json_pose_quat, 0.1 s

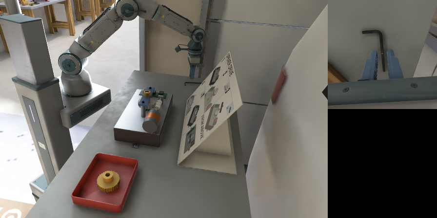R 425 -489 43, -1 -1 -100, 86 51 -1, 16. Base. Camera -649 -911 573, 73 40 -55, 50 -86 5
{"arm": {"position": [0.425, -0.489, 0.043], "rotation": [0.001, -0.493, -0.870, 0.004], "gripper": 0.016}, "base": [0.000, 0.000, 0.000]}

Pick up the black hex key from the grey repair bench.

{"arm": {"position": [0.422, -0.487, 0.021], "rotation": [0.001, -0.495, -0.869, 0.004], "gripper": 0.014}}
